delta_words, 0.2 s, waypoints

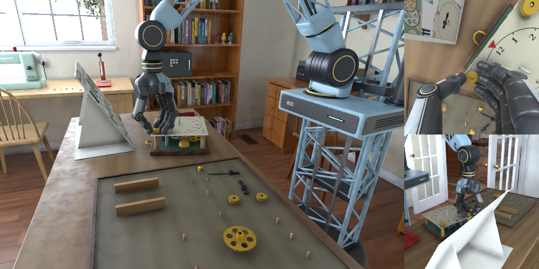R -147 296 788, 0 100 0, 80 0 60, 22, tips 0 -22 175, 30 18 177, 0 23 178, -30 17 177. Base. Camera 396, 1 38 93, 100 -2 0

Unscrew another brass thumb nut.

R up 1 away 1 tipaway 0 close 15t500505498i500500500m500494499r500500500 B500500500
